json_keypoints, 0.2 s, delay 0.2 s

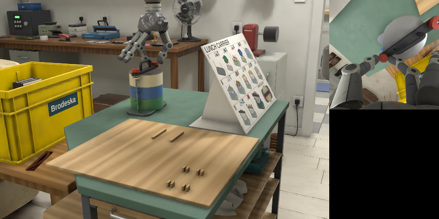R 792 -149 182, 0 0 -100, 58 81 1, 22, tips 0 -25 176, 30 124 158, 0 21 178, -30 124 158. Base. Camera 59 1044 415, 48 -83 -30, -87 -50 -2
{"arm": {"points": [791.8, -150.0, 302.0, 779.9, -166.7, 181.9, 804.5, -132.2, 182.2], "thumb": [0.0, -25.0, 175.8], "index": [30.3, 124.1, 157.6], "middle": [0.0, 20.7, 178.2], "ring": [-30.3, 124.1, 157.6]}, "base": [0.0, 0.0, 0.000]}

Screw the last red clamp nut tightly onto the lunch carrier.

{"arm": {"points": [792.4, -149.7, 299.9, 781.5, -156.1, 179.8, 804.3, -142.6, 180.0], "thumb": [0.0, -17.5, 173.0], "index": [30.3, 117.4, 163.3], "middle": [0.0, 7.3, 173.3], "ring": [-30.3, 117.5, 163.1]}}
